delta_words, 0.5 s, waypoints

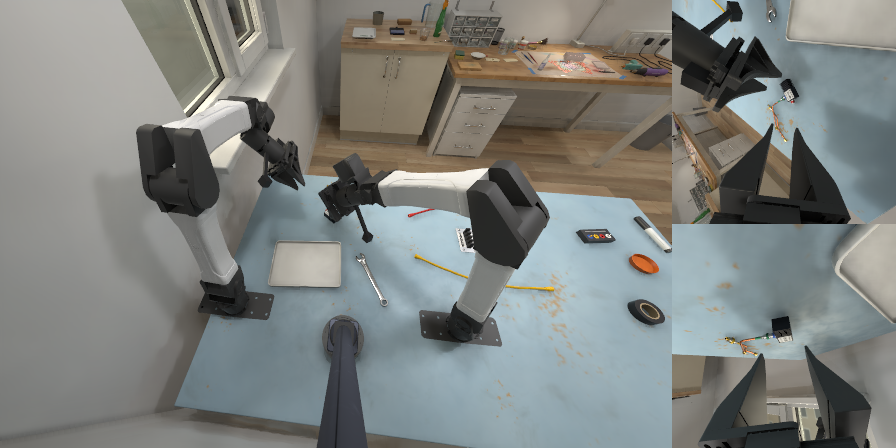R 7 574 451, -46 74 49, -72 1 -70, 52. L -112 484 484, 62 78 0, -78 62 5, 27. Camera 635, 0 82 58, 100 0 0

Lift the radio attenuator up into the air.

R left 9 down 2 away 2 tipaway 1 ccw 3 tipright 2 L right 3 down 1 away 2 tipnear 1
